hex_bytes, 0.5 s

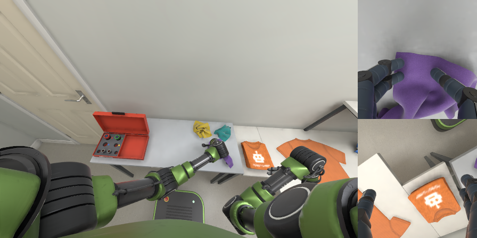R 555 688 114, 0 100 0, -87 0 50, 126, tips 0 -75 146, 12 74 147, -12 74 147. L 236 856 324, 0 100 0, 12 0 99, 40, tips 0 29 146, 12 -28 147, -12 -28 147. Base. Camera 881, 0 81 59, 100 0 0

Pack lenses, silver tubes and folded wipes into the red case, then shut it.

8008008008008008000008008008008008008008008008008017FB844800800800AEB800800800800800800800800800800800800
